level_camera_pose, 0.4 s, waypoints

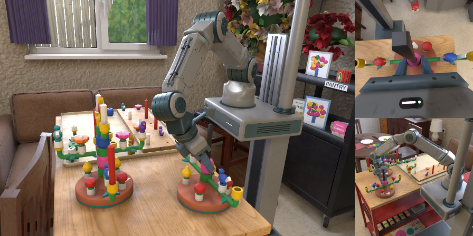R 100 382 719, 51 83 23, 41 1 -91, 33. Base. Camera 493, 1 32 95, 100 -4 0
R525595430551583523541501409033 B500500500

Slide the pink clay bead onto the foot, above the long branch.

R525596430551583523540501408050
